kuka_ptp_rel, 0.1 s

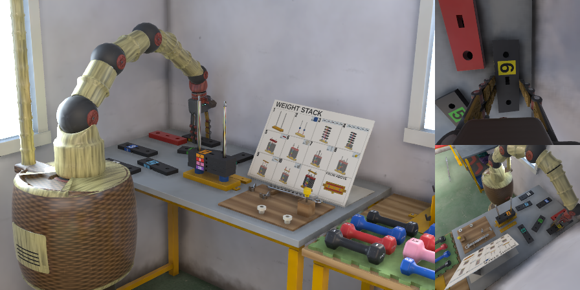R joints -10 48 20 56 -2 51 -74, 808 127 745, 10 -1 -100, 99 -9 10, 56. Torso joints 91. Base. Camera -1257 -1561 1562, 75 58 -30, 62 -79 1

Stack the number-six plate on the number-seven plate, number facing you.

PTP_REL {A1 0.00, A2 -0.40, A3 -0.12, A4 0.14, A5 0.01, A6 0.37, A7 -0.02}
GRIP(46.5)
